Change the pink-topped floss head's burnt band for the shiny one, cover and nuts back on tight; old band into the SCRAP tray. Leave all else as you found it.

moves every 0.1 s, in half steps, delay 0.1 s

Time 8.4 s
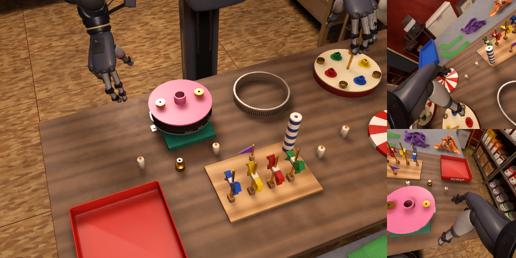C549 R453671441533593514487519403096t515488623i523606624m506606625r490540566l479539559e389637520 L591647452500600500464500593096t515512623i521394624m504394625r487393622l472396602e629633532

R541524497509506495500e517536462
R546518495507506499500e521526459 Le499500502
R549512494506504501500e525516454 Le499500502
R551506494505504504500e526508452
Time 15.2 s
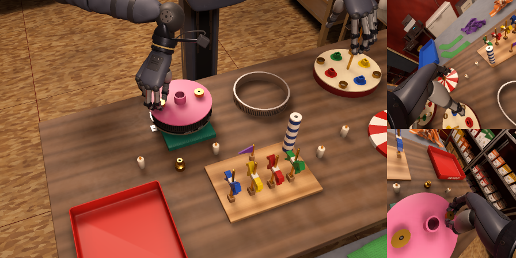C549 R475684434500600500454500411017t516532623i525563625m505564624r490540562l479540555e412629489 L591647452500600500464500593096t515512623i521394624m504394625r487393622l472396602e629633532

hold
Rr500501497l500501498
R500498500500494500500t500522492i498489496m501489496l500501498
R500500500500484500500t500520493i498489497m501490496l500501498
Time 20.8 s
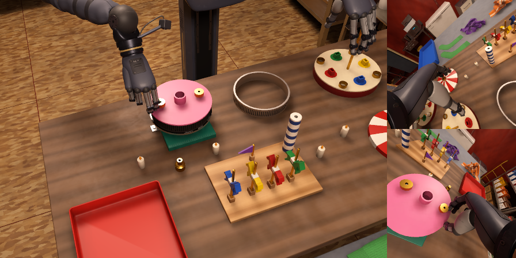C549 R467684435500600500534500406030t515524625i523570626m506569625r490540566l479539559e395639508 L590647452500600500464500593096t515512623i521394624m504394625r487393622l472396602e629633532

R588500500t502499500i502488499
R557500471i501490498e543470449 L510498507
R497498439i500498500m501496499e521482477
R447500443i500501500 L494500499
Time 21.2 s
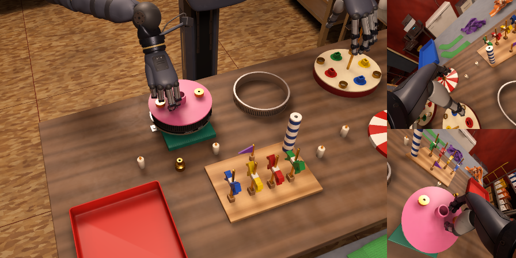C549 R482684435499600500535500406030t515524624i524568625m506570626r490540566l479539559e403634498 L592647452500600500464500593096t515512623i521394624m504394625r487393622l472396602e629633532

R418502472
R422502508t490503500m500501500
R448504542t483506500 L495498498
R503504561t492506499
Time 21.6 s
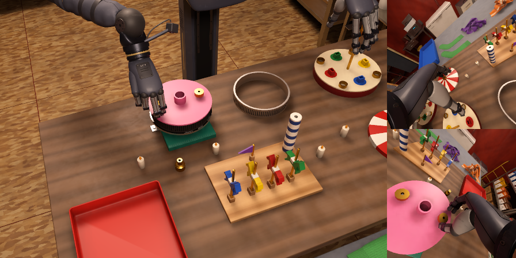C549 R470683430500600500534500406034t521520625i524569625m507569625r490540566l479539559e398637504 L592647453500600500464500593096t515512623i521394624m504394625r487393622l472396602e629633532

R556500556t498502500
R583498529
R585500497t501499500i502487499 L511502505
R547498464i500492499m501491498e538470454
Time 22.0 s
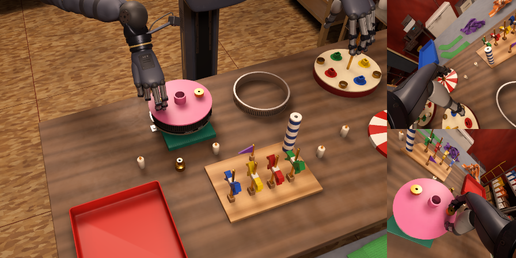C549 R475684437500600499533499406036t514525625i523575626m505577627r490540566l479539559e398637504 L590647451500600500464500593096t515512623i521394624m504394625r487393622l472396602e629633531

R489498438i500498500
R441500445i500501500m500499500
R418502478
R422504513t491504500 L496498498
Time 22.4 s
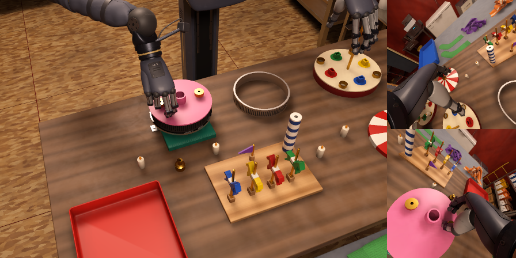C549 R478683429500600501535500406033t527521625i524568625m507569625r490540566l479539559e402634498 L592647453500600500464500593096t515512623i521394624m504394625r487393622l472396602e629633532

R453504545t486511499 L493498497
R512502560t494505499
R564498553t497501500 L504500502
R587498526
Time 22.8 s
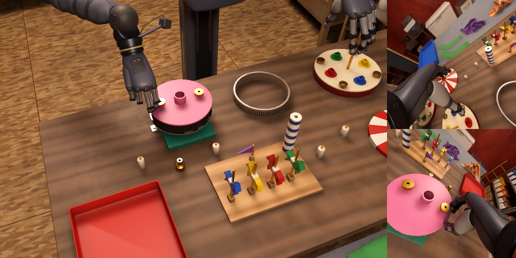C549 R468684436500600500534500406031t516525624i522572626m507569625r490540566l479539559e395639508 L590647452500600500464500593096t515512623i521394624m504394625r487393622l472396602e629633532

R581500491i502486499e546464442
R540500461t501500500m501491498e537470457 L508500506
R480498436i500499500m500497499
R435502449
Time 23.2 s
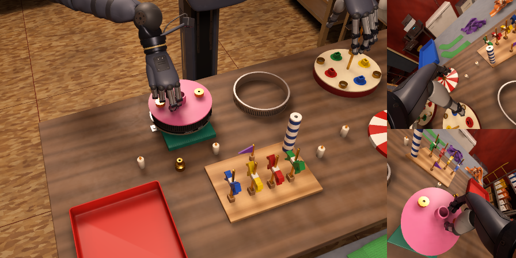C549 R482683434499600500535500406029t515524625i524568625m506570625r490540566l479539559e403634498 L592647453500600500464500593096t515512623i521394624m504394625r487393622l472396602e629633532

R418502483m500501500
R426502519 L494500499
R461502548t484511499
R519504561t495504499 L495500496
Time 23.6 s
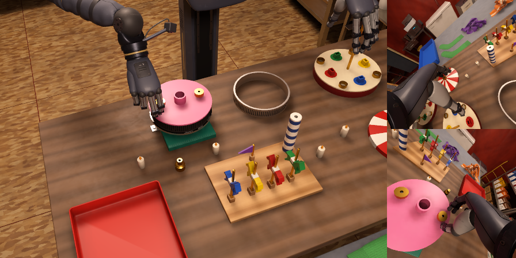C549 R469683430500600500534500406033t518521625i524569625m506569625r490540566l479539559e398638504 L592647453500600500464500593096t515512623i521394624m504394625r487393622l472396602e629633532

R568500548t499501500 L506500501
R589498521
R576500486i501486498e545462444
R531500457i500495499m501492499e533472462 L507498508
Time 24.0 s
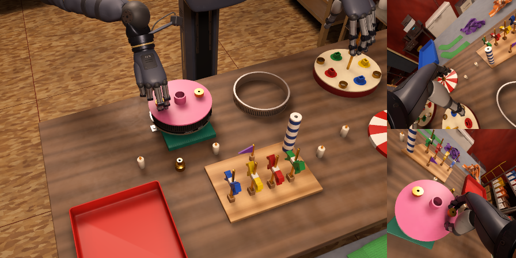C549 R476684437500600500534499406035t514525624i524573626m505576626r490540566l479539559e399637503 L590647451500600500464500593096t515512623i521394624m504394625r487393622l472396602e629633531

R472498437i500499500 L497498501
R432502452i500501501m500499500
R418502487
R429502521t486506499
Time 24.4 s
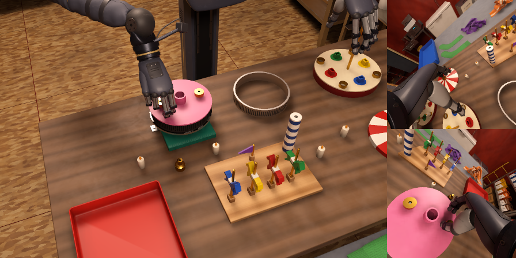C549 R476683429500600501535501406035t530519625i523569625m506569625r490540566l479539559e402634499 L592647452500600500464500593096t515512623i521394624m504394625r487393622l472396602e629633532

R472502551t488511498 L493500497
R527502563t497503499
R571498547t499500500 L507500503
R589498516t502499501
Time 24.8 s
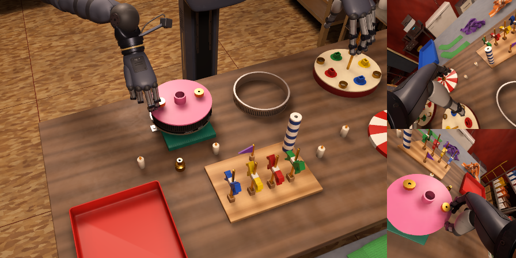C549 R468684436500600499534499406031t513525624i522575626m506569625r490540566l479539559e395639508 L590647452500600500464500593096t515512623i521394624m504394625r487393622l472396602e628633531

R572500482i501485498
R520500450i500496499e532476464
R463500435i500500499
R430502455i500502500
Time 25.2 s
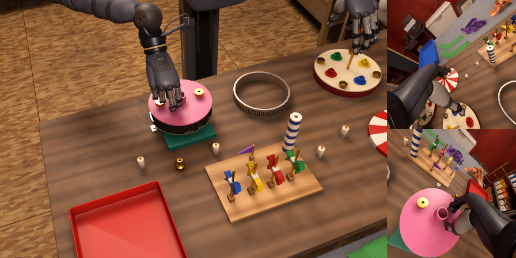C549 R481683433499600500535500406029t515524625i524568625m506569625r490540566l479539559e403634498 L592647453500600500464500593096t515512623i521394624m504394625r487393622l472396602e629633532

R419502494t494502499
R444504517t485509499 L496500498
R511504529t493509498
R548500526t499502499
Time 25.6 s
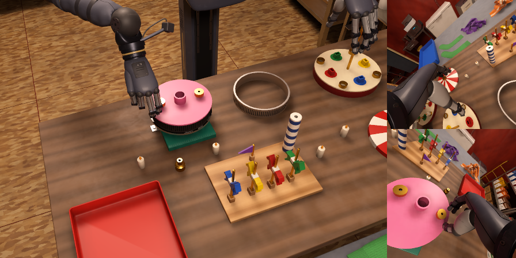C549 R468684430500600500535500406031t516523625i524569625m506569625r490540566l479539559e398638504 L591647452500600500464500593096t515512623i521394624m504394625r487393622l472396602e629633532

R536494516
R512492508t501499500
Rt501499501
hold
